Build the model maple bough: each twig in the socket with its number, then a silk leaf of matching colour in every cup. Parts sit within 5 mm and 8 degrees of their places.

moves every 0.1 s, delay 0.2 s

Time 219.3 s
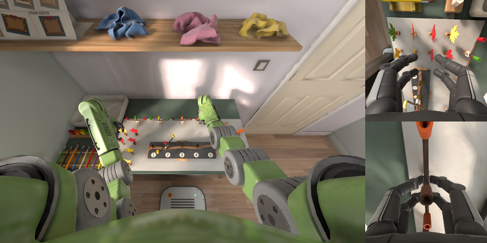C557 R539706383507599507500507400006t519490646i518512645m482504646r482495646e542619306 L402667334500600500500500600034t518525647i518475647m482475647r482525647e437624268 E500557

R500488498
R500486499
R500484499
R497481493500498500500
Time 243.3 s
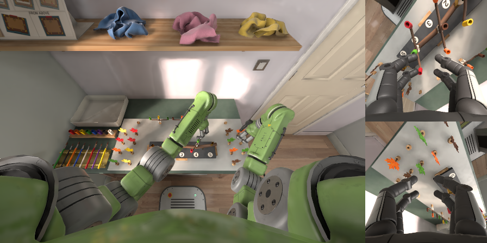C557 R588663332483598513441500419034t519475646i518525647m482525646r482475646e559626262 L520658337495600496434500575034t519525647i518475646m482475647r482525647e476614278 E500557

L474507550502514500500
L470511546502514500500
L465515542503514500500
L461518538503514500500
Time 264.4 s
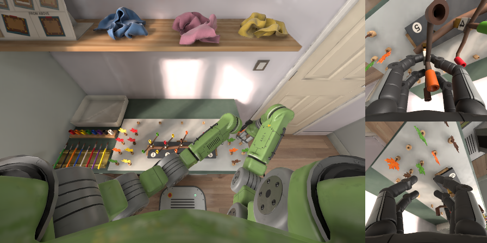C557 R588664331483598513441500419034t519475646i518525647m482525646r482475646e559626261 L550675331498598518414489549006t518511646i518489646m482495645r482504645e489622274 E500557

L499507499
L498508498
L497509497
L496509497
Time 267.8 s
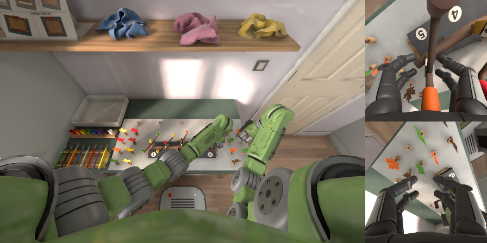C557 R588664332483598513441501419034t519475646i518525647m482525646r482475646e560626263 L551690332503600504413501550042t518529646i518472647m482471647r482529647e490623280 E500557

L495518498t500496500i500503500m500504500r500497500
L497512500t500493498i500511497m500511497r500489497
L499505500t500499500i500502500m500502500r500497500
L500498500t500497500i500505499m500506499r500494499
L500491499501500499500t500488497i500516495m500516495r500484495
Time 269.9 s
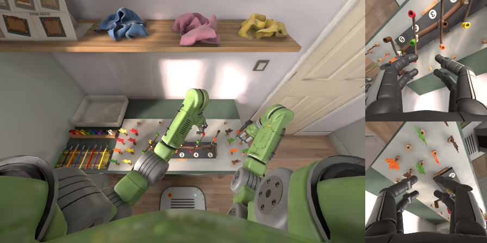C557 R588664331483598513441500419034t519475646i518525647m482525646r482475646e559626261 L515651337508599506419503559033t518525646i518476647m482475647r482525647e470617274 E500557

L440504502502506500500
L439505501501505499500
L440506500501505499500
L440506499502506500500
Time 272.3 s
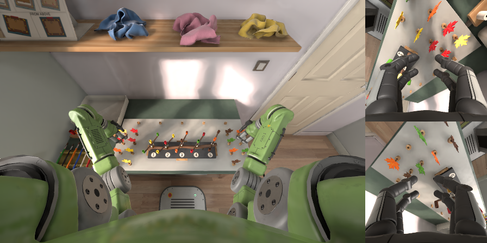C557 R588664332483598513441500419034t519475646i518525647m482525646r482475646e560627261 L408664332517598512441500581034t518525646i518476647m482475647r482525647e439617261 E500557

hold
L500500500
hold
hold
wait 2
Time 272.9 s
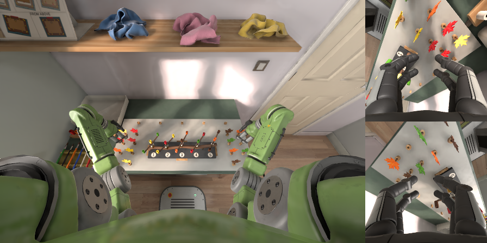C557 R588664332483598513441500419034t519475646i518525647m482525646r482475646e560627261 L408665332517598512441500581034t518525646i518476647m482475647r482525647e439617261 E500557

R502499500 L501499499 B499501500
R503499500 L503499500 B499503500
R504499500 L505499501 B498504500
R505500501 L505500501 B498506500
R506500502 L506500502 B497507500
R508499502 L508500502500500500500 B497509500
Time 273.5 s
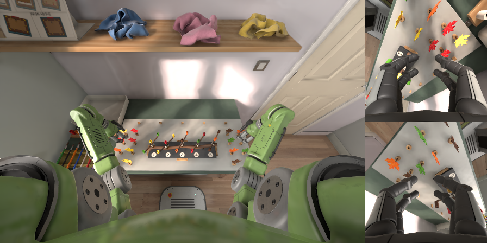C557 R589664332483598513441500419034t519475646i518525647m482525646r482475646e560626262 L409664332517598512441500581034t518525646i518476647m482475647r482525647e439618261 E500557

R509499503 L509500503 B496510500
R510499503 L510500503 B496511500
R511499503 L511499503 B496511500
R513499504 L513499504 B495512500
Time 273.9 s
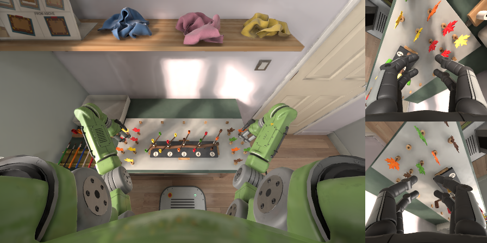C557 R593665333483598513441500419034t519475646i518525647m482525646r482475646e562626264 L413665334517598512441500581034t518525646i518476647m482475647r482525647e440618261 E500557

R514499505 L514500505 B495514500
R514499505 L514500505 B494515500
R514499504 L514499504 B494515500
R514499505 L514500504 B494515500
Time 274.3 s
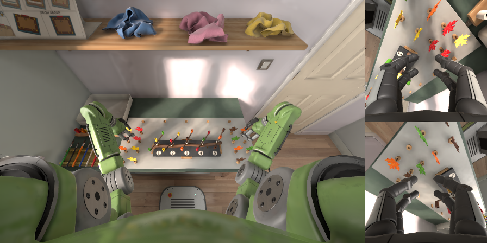C557 R598665335483598513441500419034t519475646i518525647m482525646r482475646e565625267 L418665336517598512441500581034t518525646i518476647m482475647r482525647e441619261 E500557

R516499505 L516500505 B494516500
R516499505 L516500506 B494517500
R516499505 L516499506 B493517500
R515499505 L516499505 B494516501
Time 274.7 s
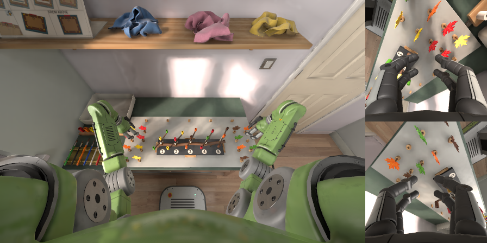C557 R604664338483598513441500419034t519475646i518525647m482525646r482475646e570623271 L424665338517598512441500581034t518525646i518476647m482475647r482525647e443620261 E500557

R515499505 L515499505 B494516501
R516499505 L515499505 B494516500
R515499505 L515500505 B494516500
R514499504 L514500504 B494514500
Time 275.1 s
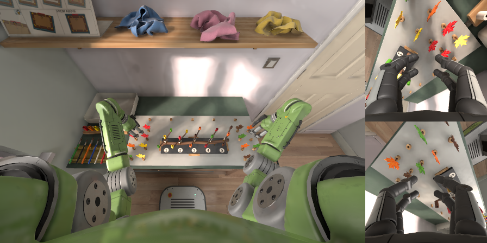C557 R611664340483598513441500419034t519475646i518525647m482525646r482475646e574621275 L431665341517598512441500581034t518525646i518476647m482475647r482525647e444620262 E500557

R514499504 L514499504 B494514500
R513499504 L513499504 B495513500
R512499504 L513499504 B495513500
R510499504 L511500504 B496511500
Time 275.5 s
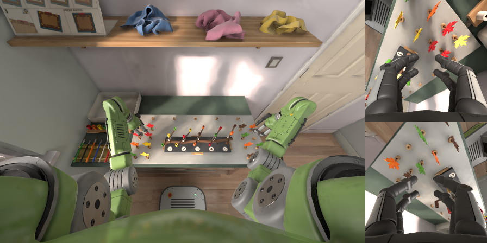C557 R617665343483598512441500419034t519475646i518525647m482525646r482475646e579619278 L437665343517598512441500581034t518525646i518476647m482475647r482525647e445621262 E500557

R509499503 L510500504 B496511500
R508499502 L508499502 B497509500
R508499502 L507499502 B497508500
R506499501 L505499501 B497506500
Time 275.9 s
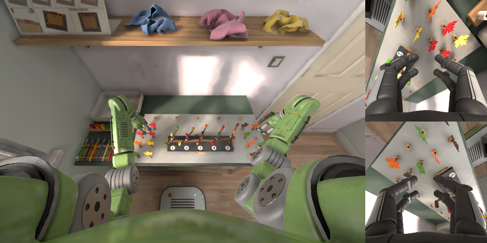C557 R622664345483598513441500419034t519475646i518525647m482525646r482475646e582617281 L442665345517598512441500581034t518525646i518476647m482475647r482525647e446621264 E500557

R505499501 L505500500 B498505500
R503499500 L503500500 B499504500
R502499500 L502500500
hold
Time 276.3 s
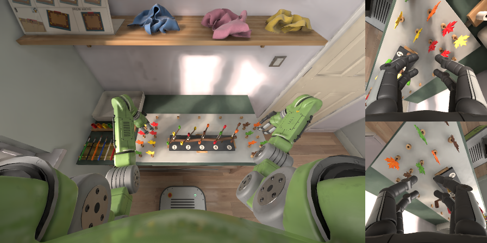C557 R625664346483598513441500419034t519475646i518525647m482525646r482475646e584616282 L445665346517598512441500581034t518525646i518476647m482475647r482525647e447621264 E500557

hold
hold
hold
hold
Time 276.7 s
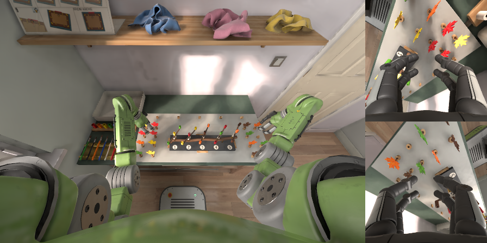C557 R625664346483598513441500419034t519475646i518525647m482525646r482475646e584616282 L445665346517598512441500581034t518525646i518476647m482475647r482525647e447621264 E500557

hold
hold
L499496504500502500500t500499500i500502500m500501500r500499500
L499494510500504499500
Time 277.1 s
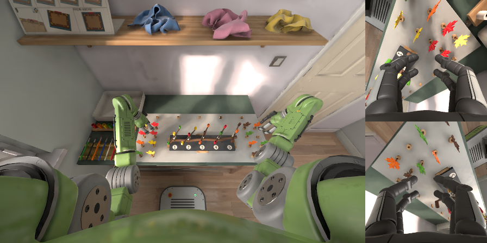C557 R625664346483598513441500419034t519475646i518525647m482525646r482475646e584616282 L445665346517598512441500581034t518525646i518476647m482475647r482525647e446621264 E500557

L500499520499509499500t500492498i500512496m500512497r500488497
L500507527499513498500t500499500i500502500m500502500r500498500
L499512529499516497500t500495499i500509498m500508498r500492498
L498515527500517497500t500486496i500518493m500519493r500481493
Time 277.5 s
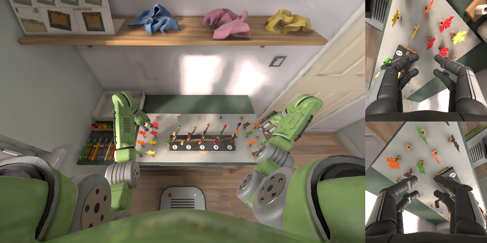C557 R625664346483598513441500419034t519475646i518525647m482525646r482475646e584616282 L445664351518598510447501585028t518523646i518479646m482477646r482523646e445620270 E500557

L499517523500518497500t500500501i500497501m500498501r500502501
L499518520500518497500
L499519518501518496500
L499521516501518495500
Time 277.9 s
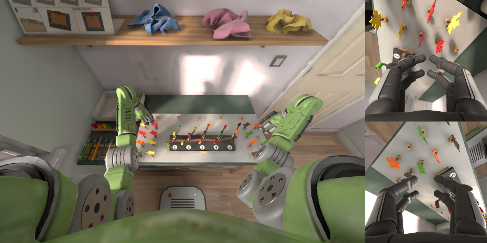C557 R625664346483598513441500419034t519475646i518525647m482525646r482475646e584616282 L446670362524597503468505595004t518513644i518492642m482491642r482509642e443617283 E500557

L499524514501518495500
L499526513502517495500
L499531510502517495500i500499500
L499535507502516495500
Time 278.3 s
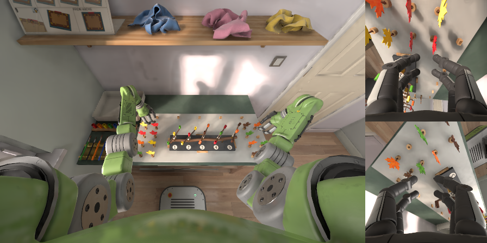C557 R625664346483598513441500419034t519475646i518525647m482525646r482475646e584616282 L446679369530595496494506600025t518521647i518479646m482479646r482521646e440614296 E500557

L499533503502511497500
L498529501502505499500
L499524500501502500500
L499516498
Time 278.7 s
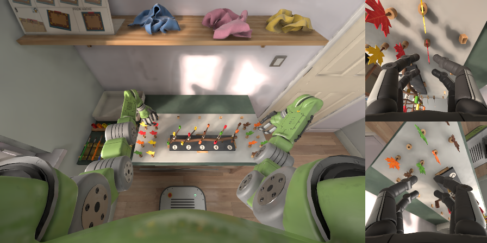C557 R625664346483598513441500419034t519475646i518525647m482525646r482475646e584616281 L446692372535593490516504599026t518521647i518479647m482479646r482521647e438611305 E500557

L500508497
hold
hold
hold
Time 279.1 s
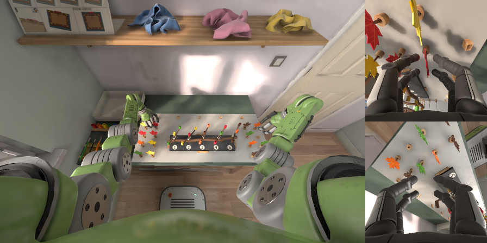C557 R625664346483598513441500419034t519475646i518525647m482525646r482475646e584616281 L446699373535593490518504598026t518521647i518479647m482479646r482521647e438616306 E500557

L499499498
R499496499 Lt500496500i500503500m500503500r500497500
Lt500495500i500505500m500505500r500495500
Lt500495500
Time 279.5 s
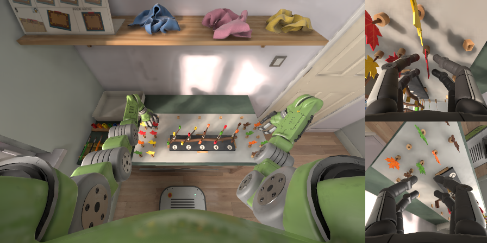C557 R625664346483598513441500419034t519475646i518525647m482525646r482475646e584616282 L446700373535593490518504598026t518521647i518479647m482479646r482521647e438617306 E500557

Lt500495500i500505500m500505500r500495500
Lt500495500i500505500m500505500r500495500
Lt500495500i500505500m500505500r500495500
Lt500495500i500505500m500505500r500495500
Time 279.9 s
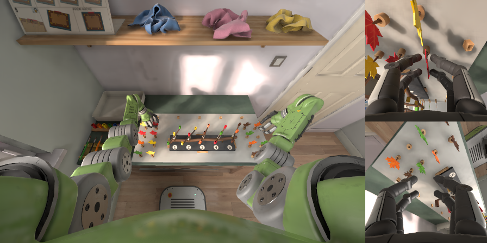C557 R625664346483598513441500419034t519475646i518525647m482525646r482475646e584616282 L446700373535593490518504598014t518515647i518484647m482484647r482516647e438617306 E500557

Lt500495500i500505500m500505500r500495500
Lt500495500i500505500m500505500r500495500
Lt500495500i500505500m500505500r500495500
Li500505500m500505500r500495500
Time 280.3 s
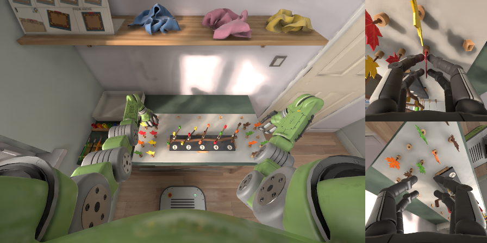C557 R625664346483598513441500419034t519475646i518525647m482525646r482475646e584616282 L446700373535593490518504598003t518508647i518490647m482490647r482510647e438617306 E500557

Lt500498499i500503499m500503499r500497499
L499497498t500495497i500508496m500507496r500493496
L499488498t501493496i500510495m500510495r500490495
L500481499m500509495r500491495
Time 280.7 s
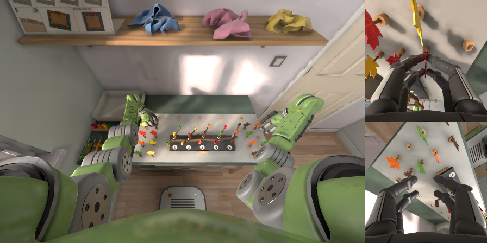C557 R625664346483598513441500419034t519475646i518525647m482525646r482475646e584616282 L446700373535593490518504598000t518506647i518492647m482493647r482507647e438617306 E500557

L500479498m500508496
L504479497t500494497r500492496
L515477496
L528476495500500501500
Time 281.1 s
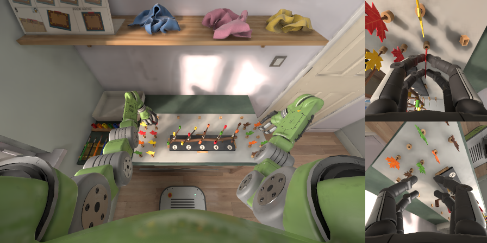C557 R625664346483598513441500419034t519475646i518525647m482525646r482475646e584616282 L446693372535593490518503598000t519505646i518493647m482493646r482506646e438618304 E500557

L540476492500499501500
L548476491499498501500
L552477490500498501500
L553478490500498501500
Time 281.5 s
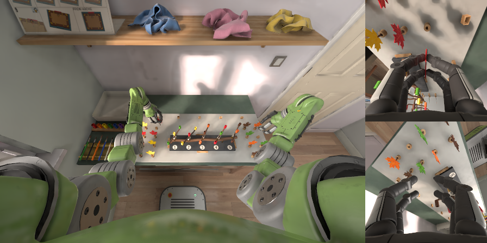C557 R625664346483598513441500419034t519475646i518525647m482525646r482475646e584616282 L459683370534594491517503599000t518505646i518493646m482493646r482506646e444621299 E500557

L553480490500498501500
L552480491500498501500
L552481491500498501500
L552481490500498501500
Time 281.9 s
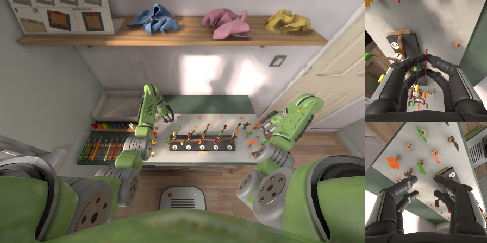C557 R625664346483598513441500419034t519475646i518525647m482525646r482475646e584616282 L481674367531595493514503599000t518505646i518493646m482493646r482506646e453623295 E500557

L553480490501498501500
L553481490501497501500
L553481490501497501500
L552482490501497501500
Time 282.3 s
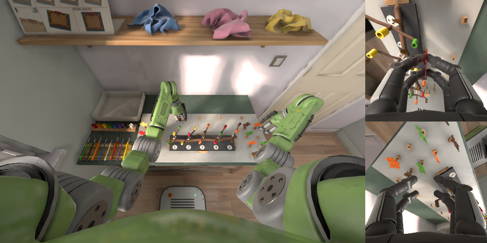C557 R625664346483598513441500419034t519475646i518525647m482525646r482475646e584616282 L503667363529596494510503599000t518505646i518493646m482493646r482506646e462622294 E500557

L553483490501498501500
L553483491500498501500
L553482491500498501500
L553483490501497501500
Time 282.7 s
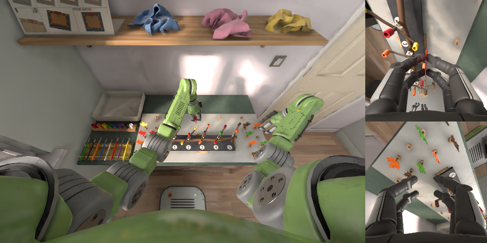C557 R625664346483598513441500419034t519475646i518525647m482525646r482475646e584616282 L525660360527596496507502600000t518505646i518493646m482493646r482506646e473619295 E500557

L553483490501497501500
L553483489501498501500
L551483490
L548485491501499500500
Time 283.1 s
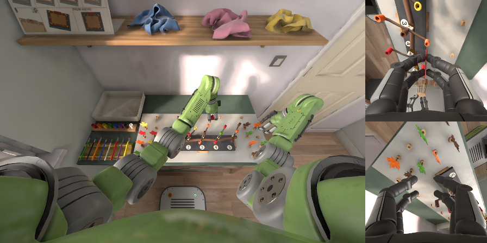C557 R625664346483598513441500419034t519475646i518525647m482525646r482475646e583616282 L548653356524597498503502600000t518505646i518493646m482493646r482506646e486611296 E500557

L542488492501498500500i501510495r501493497
L533492493
L519500495
L508505497
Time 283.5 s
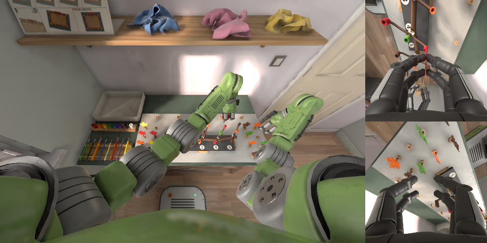C557 R625664346483598513441500419034t519475646i518525647m482525646r482475646e583616282 L567648353523597499501501600000t518506646i518493646m482493646r482506646e499600298 E500557

L501505498
hold
hold
hold
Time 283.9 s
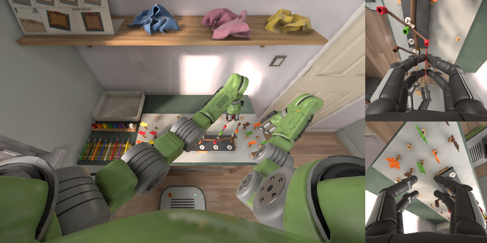C557 R624664346483598513441500419034t519475646i518525647m482525646r482475646e583616282 L571649353524597499501501600000t518506646i518493646m482493646r482507646e502596298 E500557

hold
hold
L497500498
hold
L497500498
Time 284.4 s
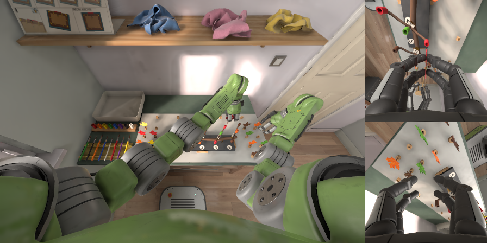C557 R625664346483598513441500419034t519475646i518525647m482525646r482475646e583616282 L571649353524597499501501600000t518506646i518493646m482493646r482507646e502597298 E500557

hold
hold
hold
L498504499i501509496m501507497r501493497
L498508499499500500500
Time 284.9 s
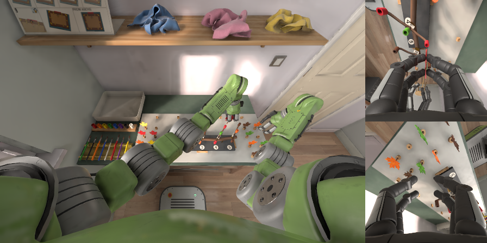C557 R625664346483598513441500419034t519475646i518525647m482525646r482475646e583616282 L571650353524597499501501600000t518506646i518493646m482493646r482507646e502597298 E500557

L498511500
L498510500499500499500
L498510499499500500500
L499508498
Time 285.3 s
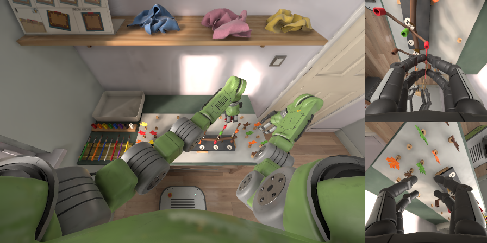C557 R625664346483598513441500419034t519475646i518525647m482525646r482475646e583616282 L571653353524597498501502600000t518506646i518493646m482493646r482507646e502597298 E500557

L501507498500500502500
L500508498500500503500
L501506499501500503500t499493497i501510495m501507497r501493497
L501507498501500503500
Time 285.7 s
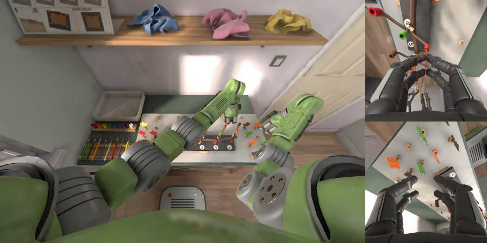C557 R625664346483598513441500419034t519475646i518525647m482525646r482475646e583616282 L571658353522598497501503600000t518506646i518493646m482493646r482507646e503596299 E500557

L500506498500500503500
L499504498500500502500
hold
L498500497
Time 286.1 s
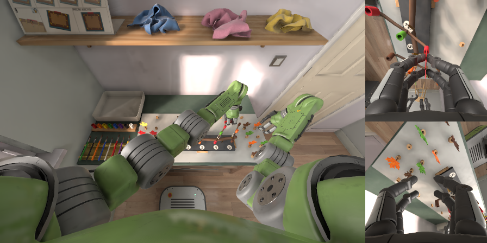C557 R625664346483598513441500419034t519475646i518525647m482525646r482475646e583616282 L572661353517598497501503600000t518505646i518493646m482493646r482507646e506589300 E500557

hold
hold
hold
hold
L497498497
